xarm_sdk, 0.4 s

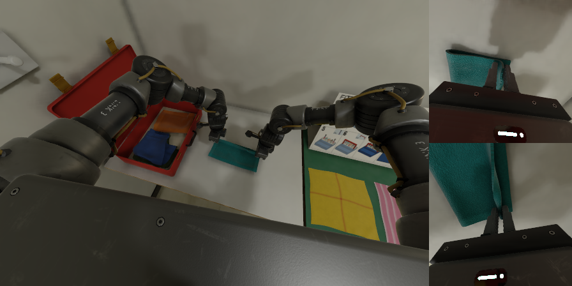R 502 -148 831, 11 3 -99, 98 -17 11, 11. L 553 73 830, 11 -1 -99, 98 -18 11, 14. Base. Head 10 58. Camera 118 12 1499, 52 9 -85, 17 -98 0
right.set_servo_cartesian([502.0, -148.1, 830.7, 173.9, -2.5, 80.5])
right.set_gripper_position(85)
left.set_servo_cartesian([553.0, 73.4, 830.0, 173.9, -0.3, 79.8])
left.set_gripper_position(111)
base.move(0.0, 0.0, 0.0)
head.move(10.0, 58.1)

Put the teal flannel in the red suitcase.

right.set_servo_cartesian([518.4, -150.9, 831.3, 174.0, -2.5, 80.4])
right.set_gripper_position(229)
left.set_servo_cartesian([568.9, 69.9, 830.9, 174.0, -0.3, 80.1])
left.set_gripper_position(229)
base.move(-0.1, 0.0, 0.0)
